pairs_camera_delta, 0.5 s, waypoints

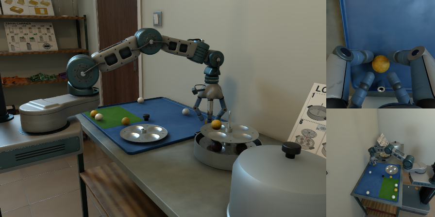R 205 42 1180, -1 96 29, 16 -28 95, 44, tips 0 -31 157, 31 0 157, 0 31 157, -31 0 157. Base. Camera 1243, 1 -96 -29

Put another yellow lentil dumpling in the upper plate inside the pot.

position x=+0 y=+9 z=+3 rotation rx=+0.0 ry=+0.1 rz=-0.2 grip=-4 thumb thumb_x=+0 thumb_y=+4 thumb_z=+0 index index_x=-5 index_y=+0 index_z=+0 middle middle_x=+0 middle_y=-4 middle_z=+0 ring ring_x=+4 ring_y=+0 ring_z=+0 | base forward=+0 left=+0 turn_left=+0.0
